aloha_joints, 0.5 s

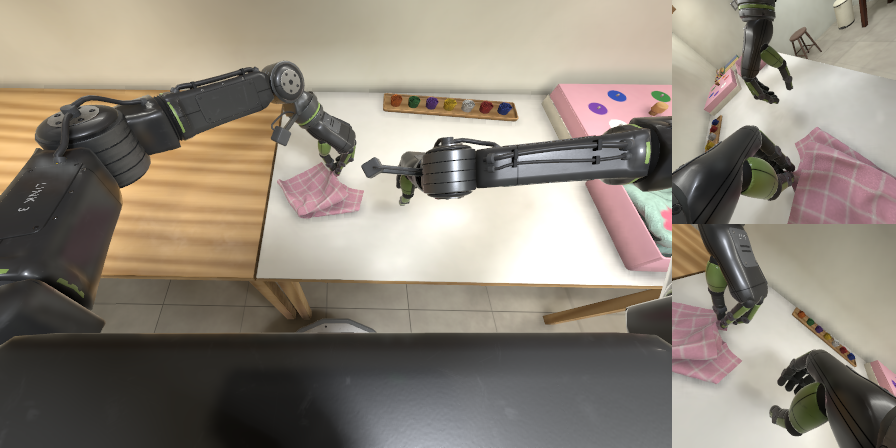R joints 88 45 -109 128 38 -78 100, 424 -147 82, -1 1 -100, 100 -10 -1, 28, tips 15 25 124, 21 69 125, 4 69 125, -13 69 122, -27 71 109. L joints 77 20 -90 70 110 -59 -59, 509 -3 63, 0 1 -100, 15 99 1, 0, tips 14 -39 124, 22 -51 126, 4 -45 123, -13 -47 122, -28 -49 109. Torso joints 399. Base. Head 0 62. Camera 88 -1 568, 47 0 -88, 0 -100 0
[1.335, 0.346, -1.563, 1.216, 1.924, -1.034, -1.027, 0.00, 0.014, -0.039, 0.124, 0.022, -0.051, 0.126, 0.004, -0.045, 0.123, -0.013, -0.047, 0.122, -0.028, -0.049, 0.109, 1.530, 0.793, -1.904, 2.241, 0.664, -1.360, 1.747, 0.30, 0.015, 0.025, 0.124, 0.021, 0.069, 0.125, 0.004, 0.069, 0.125, -0.013, 0.069, 0.122, -0.027, 0.071, 0.109, 0.399, 0.000, 0.000, 0.000, -0.002, 1.080]

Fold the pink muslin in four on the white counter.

[1.375, 0.409, -1.561, 1.247, 1.965, -1.057, -1.032, 0.00, 0.017, -0.057, 0.118, 0.020, -0.039, 0.122, 0.004, -0.044, 0.123, -0.013, -0.047, 0.122, -0.028, -0.050, 0.109, 1.513, 0.721, -1.891, 2.190, 0.681, -1.379, 1.759, 0.30, 0.015, 0.025, 0.125, 0.021, 0.068, 0.126, 0.004, 0.069, 0.125, -0.013, 0.069, 0.122, -0.028, 0.070, 0.109, 0.400, 0.000, 0.000, 0.000, -0.002, 1.080]
